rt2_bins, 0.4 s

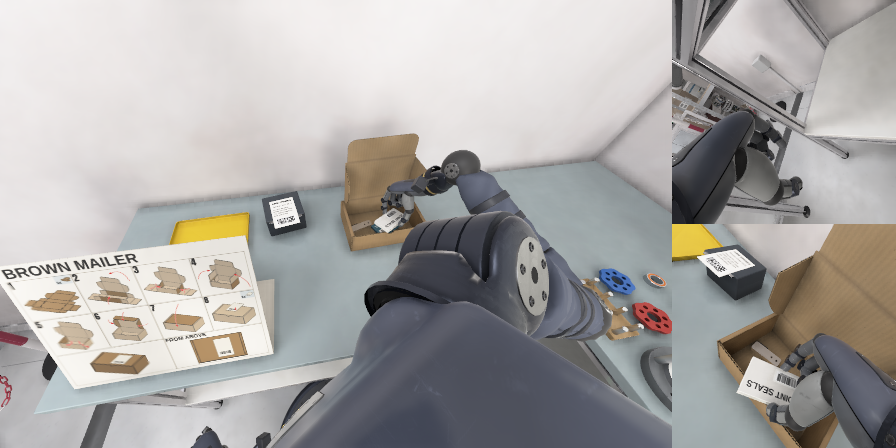R 255 -498 967, -2 23 -97, 97 -24 -8, 29, tips 13 16 124, 16 74 125, 7 45 63, -10 43 56, -22 42 51. L 307 194 606, 17 17 -97, -98 0 -17, 27, tips 15 -17 125, 15 -75 125, 6 -43 75, -10 -41 66, -22 -39 60. Base. Head -50 51. Camera 98 -58 1466, 41 -49 -77, -77 -64 0

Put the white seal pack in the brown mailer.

0 148 93 85 110 115 125 219 129 128 127 128 128 128 128 128 128 128 128 128 128 128 128 128 128 128 128 128 128 184 128 128 128 128 128 128 128 128 128 128 128 128 128 128 128 128 128 128 128 128
